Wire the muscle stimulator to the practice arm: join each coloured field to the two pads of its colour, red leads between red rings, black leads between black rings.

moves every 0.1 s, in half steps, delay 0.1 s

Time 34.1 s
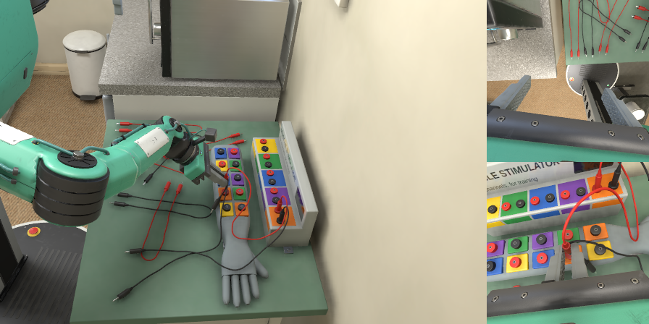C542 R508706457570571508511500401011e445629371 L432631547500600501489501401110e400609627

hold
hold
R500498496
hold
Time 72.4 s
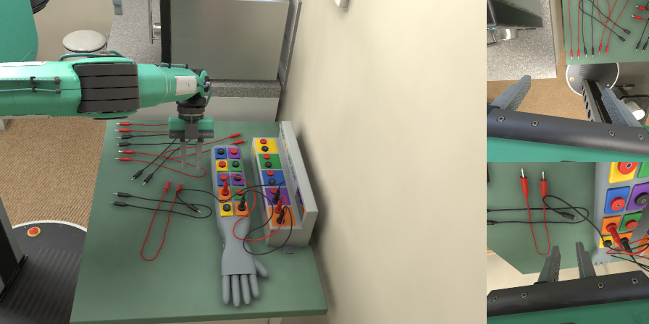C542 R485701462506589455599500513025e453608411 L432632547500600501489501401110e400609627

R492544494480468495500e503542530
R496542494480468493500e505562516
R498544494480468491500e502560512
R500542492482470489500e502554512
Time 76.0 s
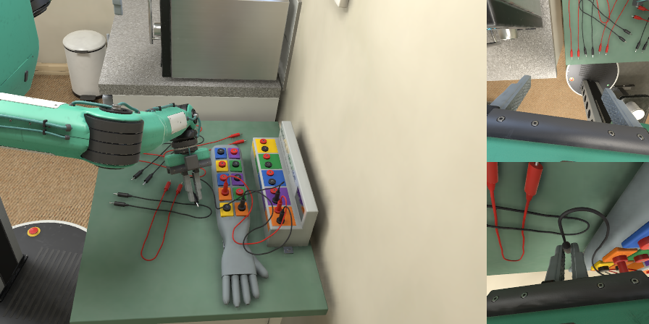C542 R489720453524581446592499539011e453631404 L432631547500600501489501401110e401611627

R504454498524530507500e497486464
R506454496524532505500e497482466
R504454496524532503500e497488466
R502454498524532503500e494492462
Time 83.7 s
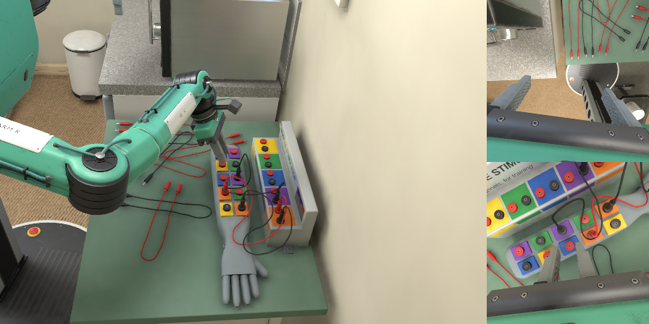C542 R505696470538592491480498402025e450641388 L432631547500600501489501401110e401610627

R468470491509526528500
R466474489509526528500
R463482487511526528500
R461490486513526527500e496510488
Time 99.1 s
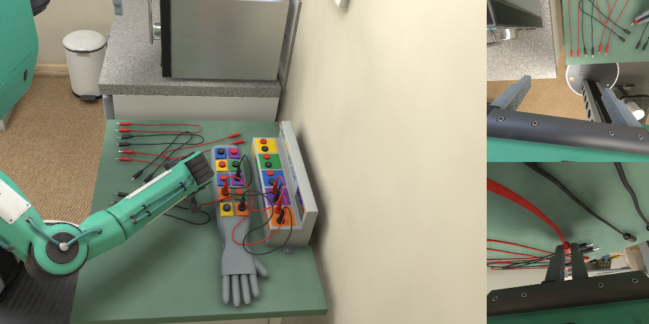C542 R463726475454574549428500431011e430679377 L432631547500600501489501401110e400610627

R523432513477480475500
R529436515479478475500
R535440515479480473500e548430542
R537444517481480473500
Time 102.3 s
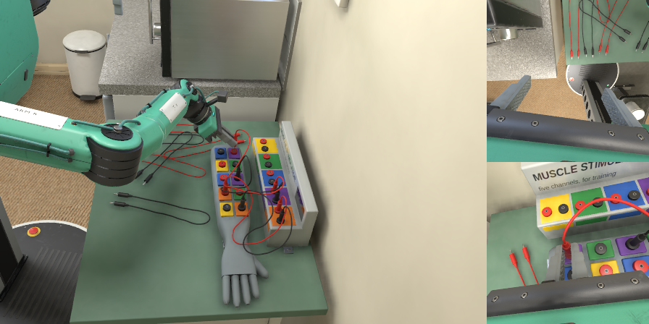C542 R513708499570571508511500401011e451644407 L432632547500600501489501401110e401610627

R498512498
R498508498
hold
hold
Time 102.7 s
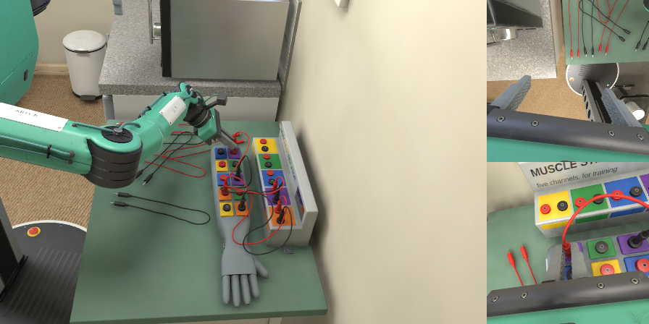C542 R513710499570571508511500401011e451645408 L432631547500600501489501401110e401610627

R498512498
R498522498
R496526498
R496528498e496514506
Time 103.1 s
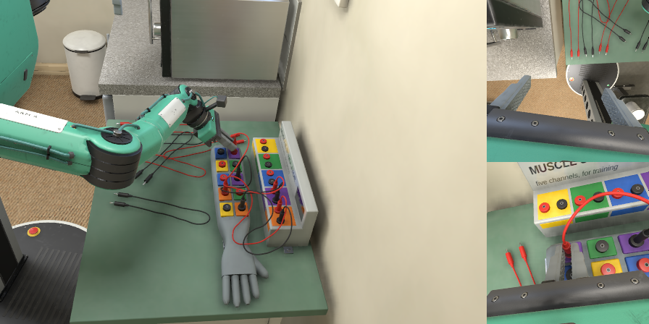C542 R513711499571570508511500401011e451646408 L432631547500600501489501401110e401610627

R496526498e498508508
R498522498
R498510498
R498498498
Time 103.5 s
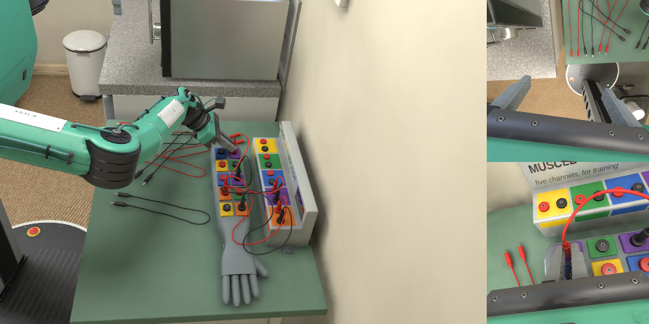C542 R513712499572569508511500401011e451647408 L432631547500600501489501401110e401610627

R498494498
hold
hold
hold
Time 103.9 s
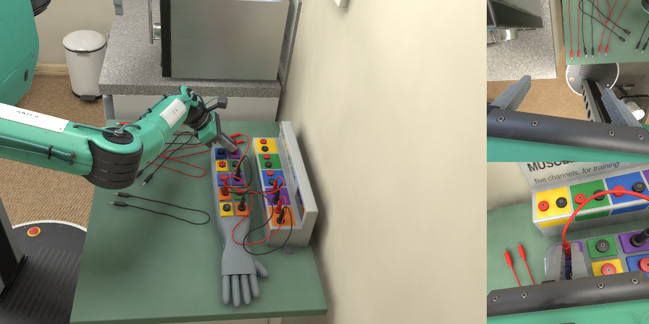C542 R513712499570571508511500401011e451646408 L432632547500600501489501401110e401610627

R496494498502500498514
hold
R496496498500500500500
hold
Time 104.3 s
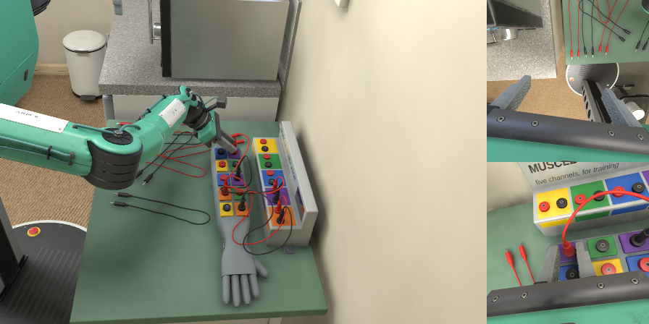C542 R513712499570571508511500401025e451646408 L432631547500600501489501401110e401610627

R496494498
R484476497500500502500
R472456495500502506500e506472490
R464442493499502518500
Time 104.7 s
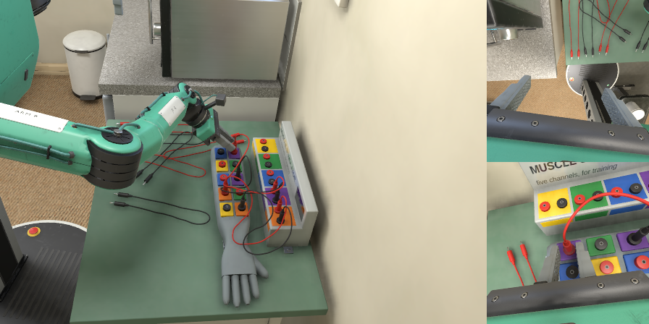C542 R512710499570571508511500401025e451645407 L432632547500600501489501401110e401610627

R460436492497504530500
R456438490495504536500
R453442486496504538500
R449448478498504538500
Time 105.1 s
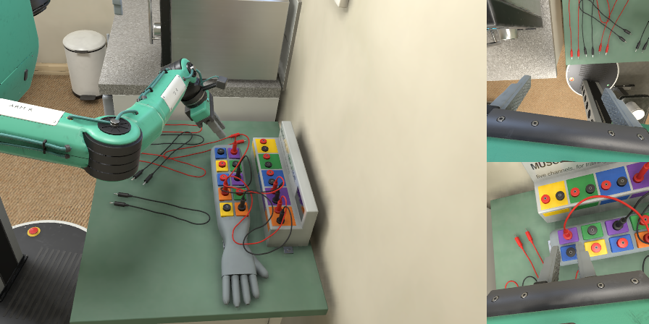C542 R502697497553585505509500400025e452637405 L432631547500600501489501401110e401610627

R447458470498504538500e501476482
R444476460497504536500
R444494452497504536500
R444510448498504538500
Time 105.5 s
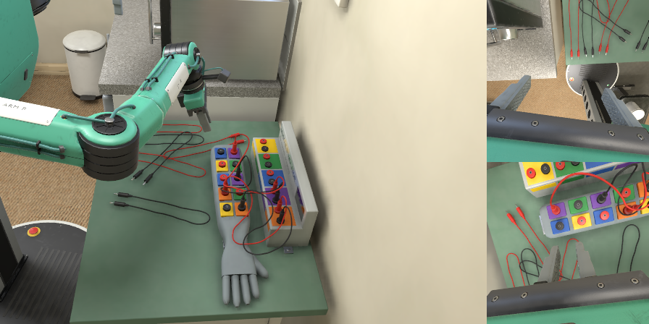C542 R492690491529596502505500400025e453632400 L432631547500600501489501401110e401610627

R446514448498504538500
R444518450498504538500
R444520452500506538500
R446522450500506538500
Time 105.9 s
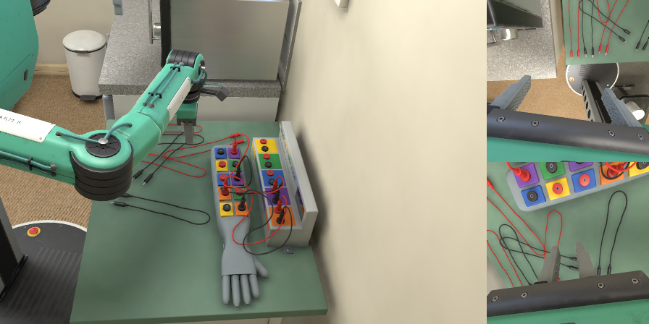C542 R482692482506600500503500400025e451637392 L432631547500600501489501401110e401610627

R448522452500504538500e489526468
R448522452500504538500
R446524452500504538500
R446524452500504538500
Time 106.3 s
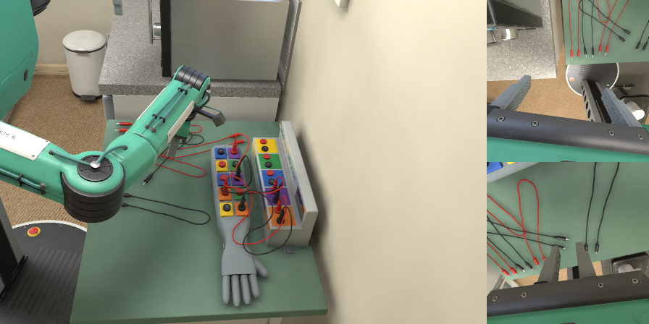C542 R470698471475597501499500400025e449642385 L432632547500600501489501401110e400610627

R446524450501504536500
R448526452501504536500
R448532454502504538500
R450538460502504538500
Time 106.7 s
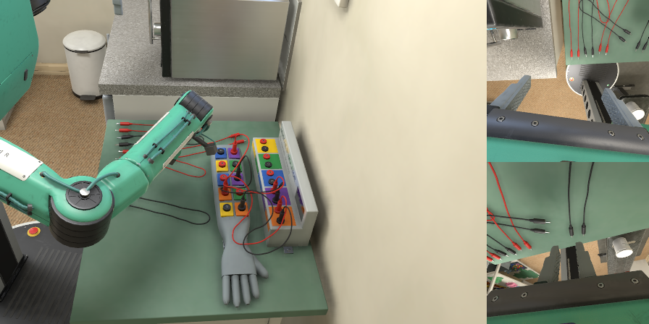C542 R460703462453588502496500400025e444650377 L432631547500600501489501401110e400610627

R452542464502504538500
R457550470501504536500
R463556478503504536500
R473552487503502530500e487540515
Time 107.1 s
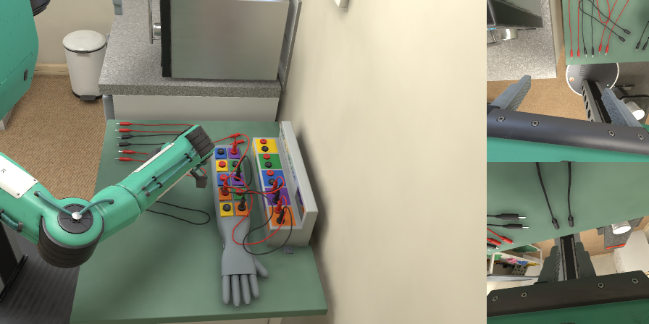C542 R450713455429570506492500400025e439660373 L432631547500600501489501401110e400610627

R484542495501502524500e495528520
R492524498
R496508498500500504500
R498498498
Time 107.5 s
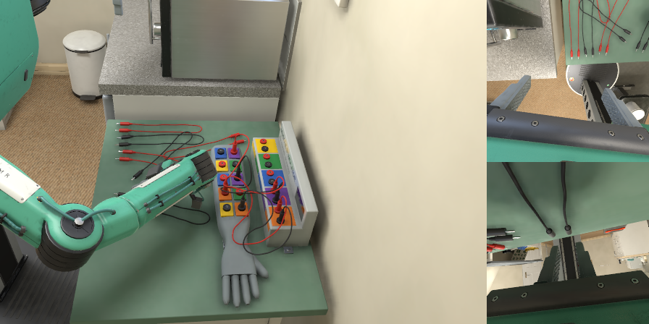C542 R447721454420559507491500400025e437667376 L432632547500600501489501401110e400610627

hold
R494500500
R480508499500502500500
R466518497
R458528498
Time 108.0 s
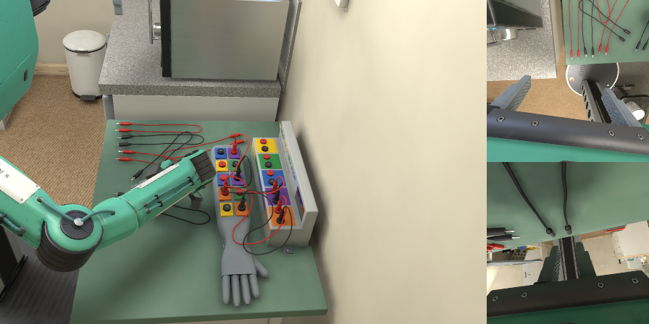C542 R446721454420559507491500400025e436668375 L432631547500600501489501401110e400610627

R460532500
R470534499
R484532499
R494520498
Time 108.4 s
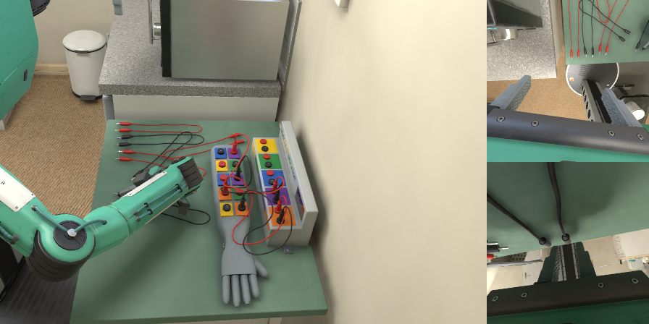C542 R438728454419559508491500400025e433672373 L432631547500600501489501401110e400610627

hold
hold
R498498498500502498475
hold
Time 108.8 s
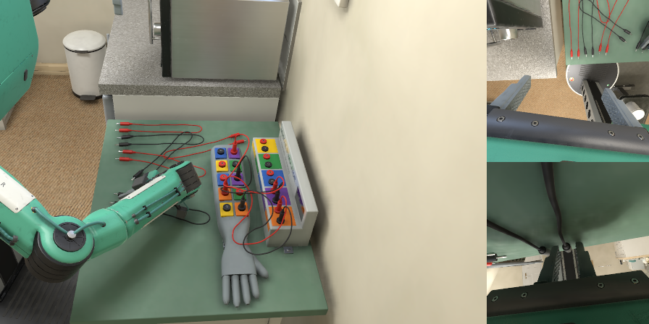C542 R437731454419559508490500400025e432673374 L432631547500600501489501401110e400610627

hold
hold
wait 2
R502466500500498492500
R508434500499496482500
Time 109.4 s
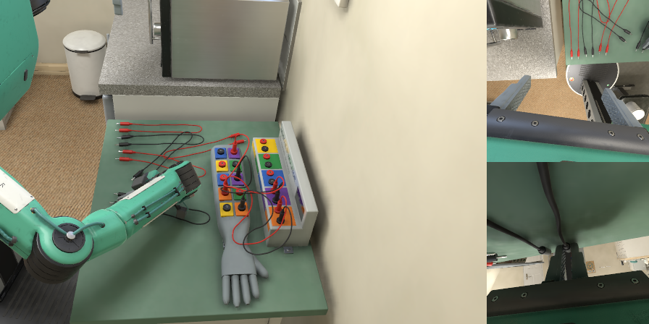C542 R437731454420559508490500401010e432673373 L432632547500600501489501401110e400610627

R526414503499496474500
R546416506497496468500e532434497
R570424509497496464500e536430509
R585436511499496464500e535434517
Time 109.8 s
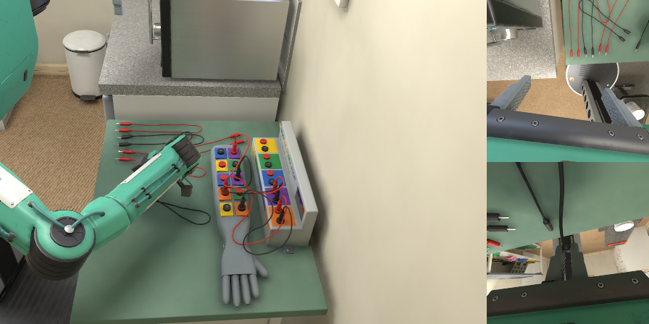C542 R443715454431572505492500400010e436663370 L432631547500600501489501401110e400610627

R591446512499496464500
R593448512498494462500
R592448510498494462500
R592448510498496462500
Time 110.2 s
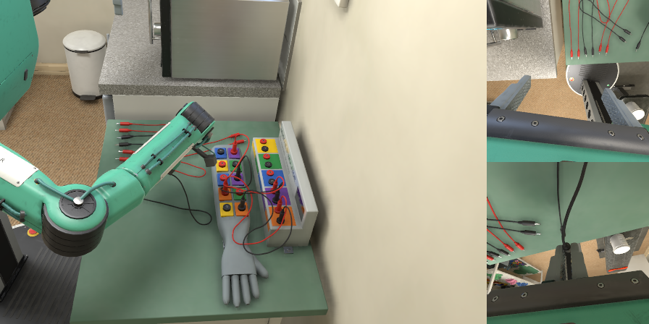C542 R462704457452588502496500400010e443650374 L432632547500600501489501401110e400610627

R591450510500496462500
R591452510500494462500
R592456510500496462500e517450523
R595462512500496462500
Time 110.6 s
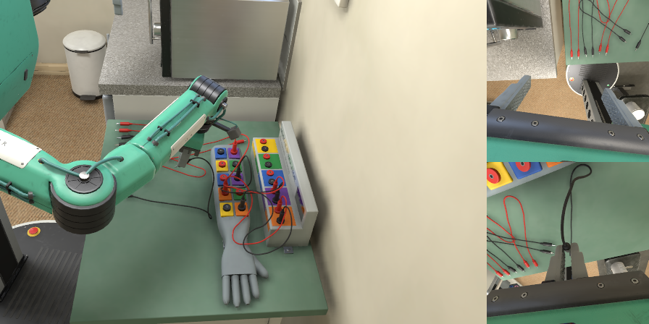C542 R479695459474597501499500400010e447640378 L432632547500600501489501401110e400610627

R595470512500496462500
R595478512500496462500
R596486510502496462500
R596490510502494462500
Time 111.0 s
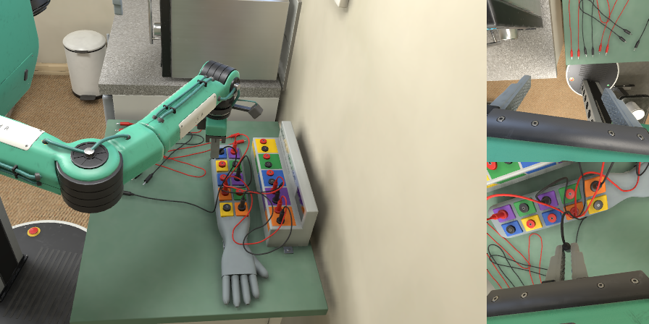C542 R502687462504600500503500400010e450633383 L432631547500600501489501401110e400610627

R598494510502494460500e507490524
R597498512502496460500
R594506510502496462500
R590518510504496462500
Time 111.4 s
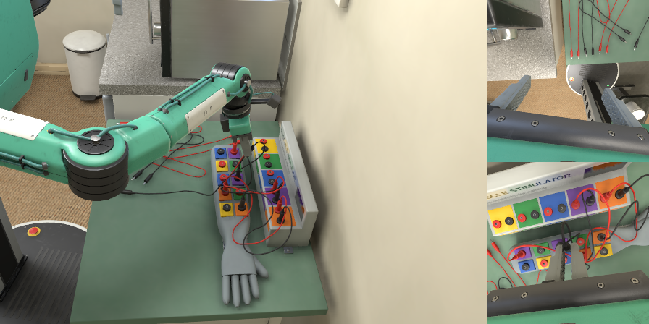C542 R523686465530595502507500400010e451631388 L432632547500600501489501401110e401610627

R572548507504494462500
R548572504505496464500e494548504
R522576501503496474500e492546500
R504562500503498484500e494538500
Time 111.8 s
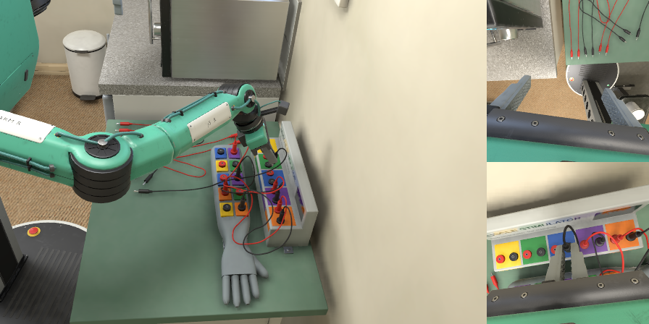C542 R539695467554584505510500401010e451638391 L432631547500600501489501401110e401610627

R496538500
hold
R496500498500500500500
hold
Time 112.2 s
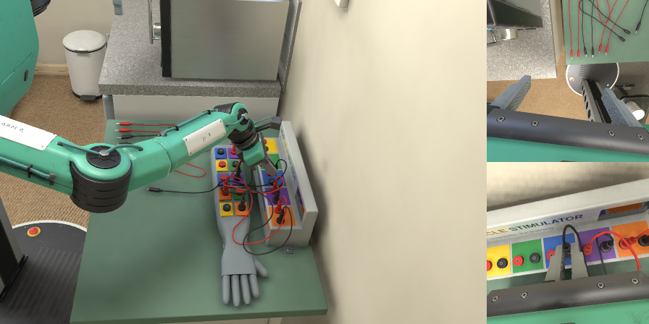C542 R540703467560580507511500401010e450642391 L432631547500600501489501401110e400610627

hold
R494506500
R492514500498500502500
R494514500
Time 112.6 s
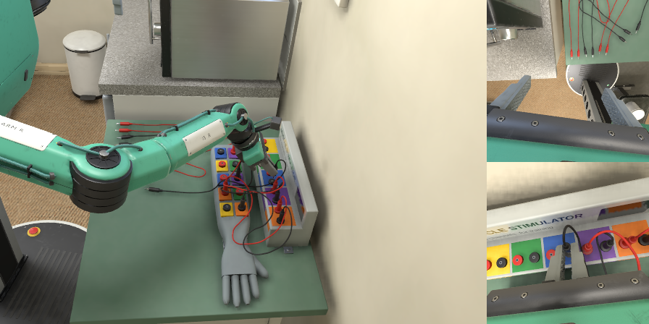C542 R540703467560580507511500401010e450643391 L432631547500600501489501401110e401610627

R496510500
R498510498
R498512498
hold
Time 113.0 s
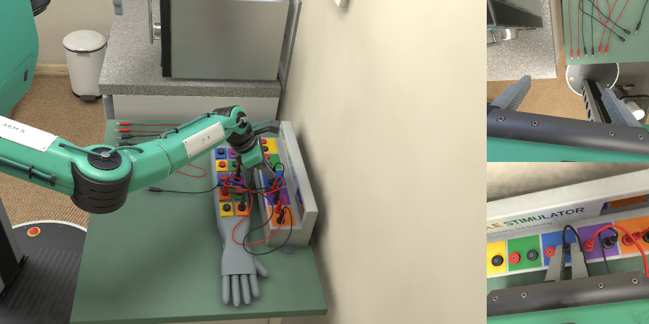C542 R539707468559580506511499401010e450644392 L432632547500600501489501401110e401610627

R496506498
hold
hold
R496514498
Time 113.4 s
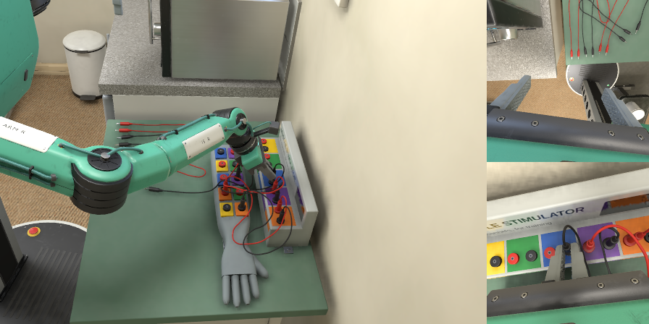C542 R539707468560580506511499401010e450645392 L432632547500600501489501401110e401610627

R496524498
R496530496
R494530496
R496530496
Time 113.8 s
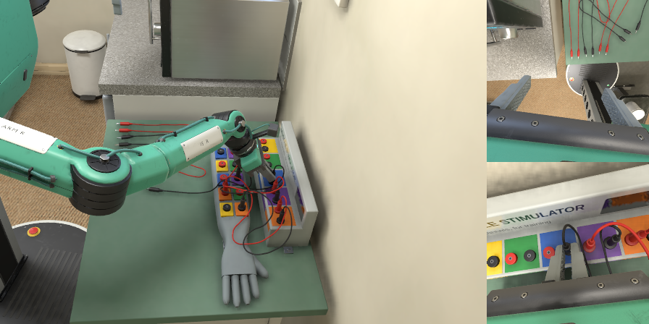C542 R539709468561579507511500401010e449646392 L432631547500600501489501401110e401610627

hold
R496510496
R496498496
R496496498
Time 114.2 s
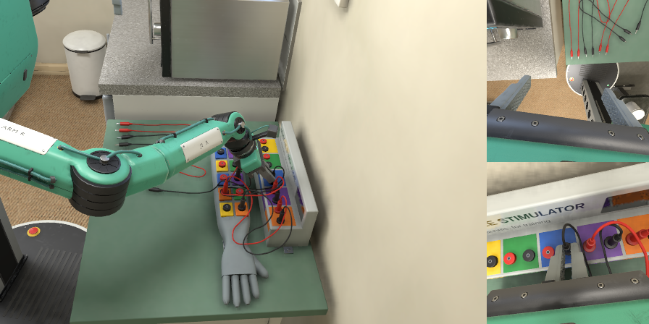C542 R539710468561579507511500401010e449647392 L432632547500600501489501401110e401610627

R496494498
hold
hold
R496494498500500500515
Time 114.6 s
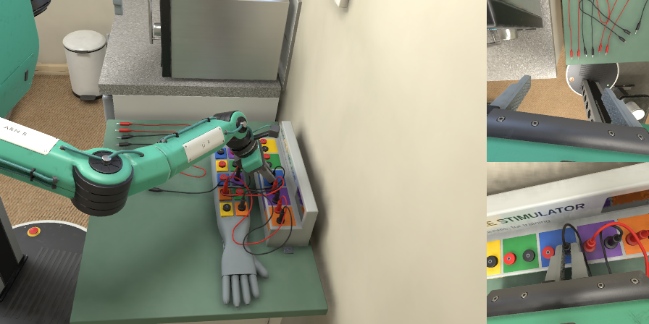C542 R539710468559580506511499401010e449647392 L432631547500600501489501401110e401610627

hold
R496496496
hold
R496496498
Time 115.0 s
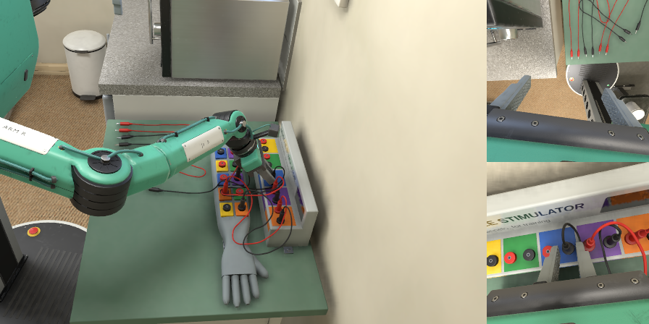C542 R539710467559581506511499401025e449646392 L432631547500600501489501401110e401610627

R486474499500500502500e504482496
R472448497498502506500e506466490
R458432496499504518500e506456488
R446432496497504532500
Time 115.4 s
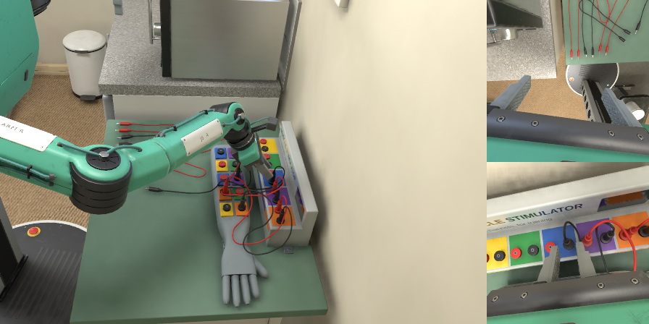C542 R536705467557582505511499401025e450643390 L432631547500600501489501401110e400610627

R434440495498504538500
R424450499498504540500
R416464499498506540500
R410476502498506540500
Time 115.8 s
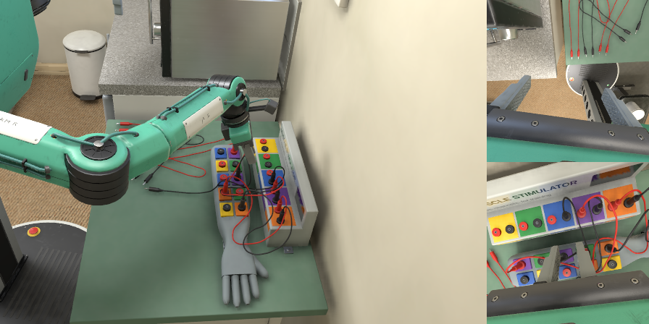C542 R524692467536593503507500400025e451635388 L432632547500600501489501401110e400610627

R408488502498506540500e502494506
R408496502498504540500
R408504502500504540500
R408512502500506540500
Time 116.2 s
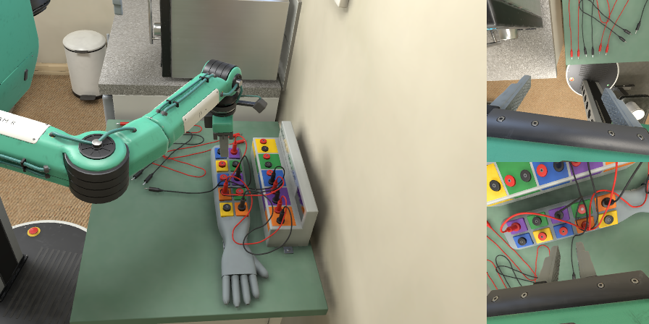C542 R506689468509600500503500400025e451633388 L432631547500600501489501401110e400610627

R408518502500506540500
R412524504500506540500e496532506
R416534503500506540500e494538506
R420544503502504540500e492546506
